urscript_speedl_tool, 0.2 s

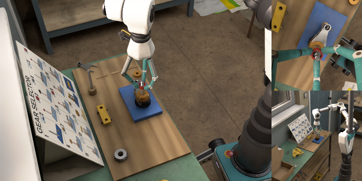R -7 772 747, 0 100 1, 96 0 29, 21, tips 0 -16 199, 15 9 199, -15 8 199. Base. Camera 911, -3 73 68, 100 4 0

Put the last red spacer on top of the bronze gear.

speedl(in_tool([0.000, 0.000, 0.084, 0.00, 0.00, 0.00]), a=5)
rq_move(246)
set_thumb([0.000, 0.000, 0.000])
set_index([0.000, 0.000, 0.000])
set_middle([0.000, 0.000, 0.000])
set_base([0.000, 0.000, 0.00])
